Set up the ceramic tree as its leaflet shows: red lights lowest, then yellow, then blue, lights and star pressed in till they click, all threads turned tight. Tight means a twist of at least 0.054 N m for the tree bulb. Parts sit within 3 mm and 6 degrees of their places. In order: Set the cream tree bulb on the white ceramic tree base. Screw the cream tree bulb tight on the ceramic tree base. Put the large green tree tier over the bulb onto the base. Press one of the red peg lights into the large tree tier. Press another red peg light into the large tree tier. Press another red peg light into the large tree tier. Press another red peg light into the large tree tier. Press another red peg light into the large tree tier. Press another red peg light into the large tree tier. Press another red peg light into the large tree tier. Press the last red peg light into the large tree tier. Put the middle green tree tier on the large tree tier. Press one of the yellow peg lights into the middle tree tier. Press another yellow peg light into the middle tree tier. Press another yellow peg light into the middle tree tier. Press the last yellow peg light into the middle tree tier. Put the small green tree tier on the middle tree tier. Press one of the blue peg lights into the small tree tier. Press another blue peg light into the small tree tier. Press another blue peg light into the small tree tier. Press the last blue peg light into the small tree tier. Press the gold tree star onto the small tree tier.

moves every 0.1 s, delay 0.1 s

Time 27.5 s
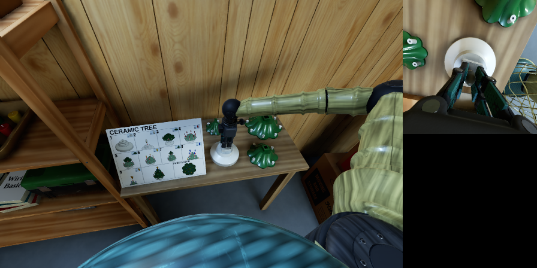C549 R532689396499600501501501400018e634586352 E481549

R501501500500550500500e500505499
R501501499500551499500
R501501499499550500500
R501501499499550500500e500505499
R500501499499550499500
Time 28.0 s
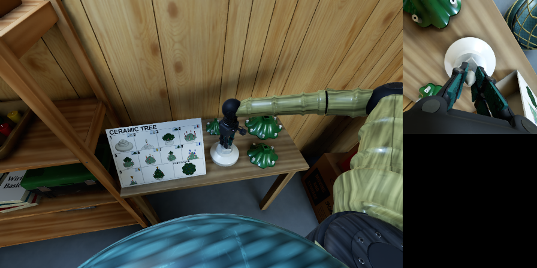C550 R532689396500600501419500441018e635588351 E481549

R500501499499550500500
R500501499500550500500e502505498
R500501499500550500500
R500501499499550500500
R500501499499549500500e500505499
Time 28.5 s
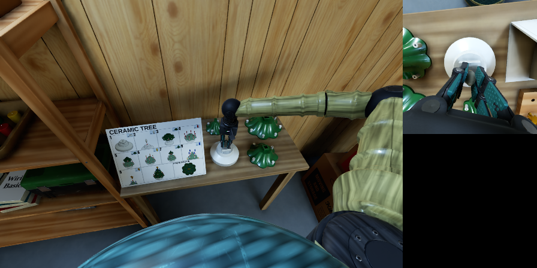C550 R532689396500600500405500531018e635590351 E481549

R500501499500549500500
R500501499500550500500
R500501499500549500500e501507498
R500501499500544500504
R500501499500536500500
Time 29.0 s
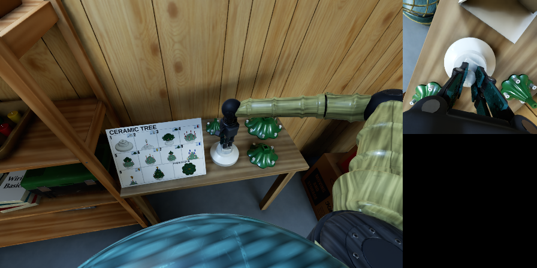C550 R532689396500600500468500595018e635593350 E481549

R499500499500521500500
R499500499500508500500
hold
hold
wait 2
R500500499499500500510
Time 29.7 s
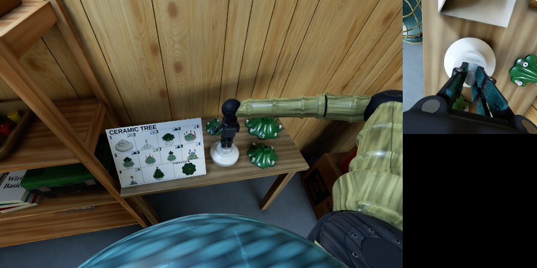C550 R532690396500600500495500600018e636594350 E481549

hold
hold
R499500500
R499500500501493500500
R499500500501480500500
